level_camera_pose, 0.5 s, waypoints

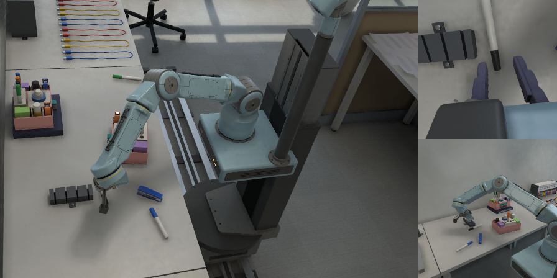R -161 1241 1044, -16 90 40, 93 -1 38, 36. Base. Camera 1313, 11 67 73, 99 -16 0
R460810511484590540593499538036 B500500500

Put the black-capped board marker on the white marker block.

R459814511484591539592500538036
